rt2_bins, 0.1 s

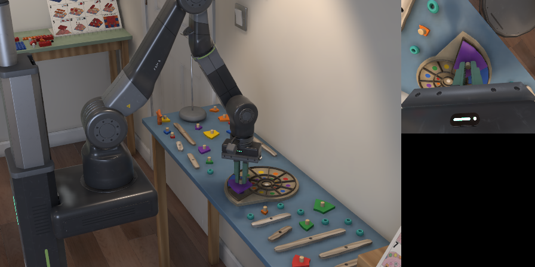R 442 -104 60, 0 0 -100, -75 66 0, 11. Base. Camera -278 -1510 981, 35 83 -44, 92 -39 -2

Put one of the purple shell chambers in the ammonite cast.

0 128 128 126 128 128 128 255 128 128 128
